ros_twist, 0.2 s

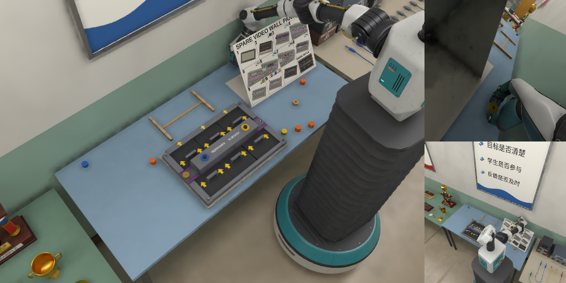R 144 -712 17, -1 -3 -100, 99 17 -1, 19, tips 15 28 124, 24 62 125, 6 62 125, -9 40 63, -21 39 57. Base. Camera 988 419 1367, -29 -49 -82, -85 53 -1

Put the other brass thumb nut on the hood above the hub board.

twist: {linear: {x: 0.005, y: 0.006, z: 0.068}, angular: {x: 0.00, y: 0.00, z: 0.00}}
gripper: {position: 0.004}
thumb: {thumb_x: 0.000, thumb_y: 0.008, thumb_z: 0.000}
index: {index_x: -0.001, index_y: -0.007, index_z: -0.003}
middle: {middle_x: 0.000, middle_y: 0.000, middle_z: 0.000}
ring: {ring_x: 0.000, ring_y: 0.000, ring_z: -0.006}
little: {little_x: 0.003, little_y: 0.000, little_z: -0.011}
cmd_vel: {linear: {x: 0.000, y: 0.000}, angular: {z: 0.00}}
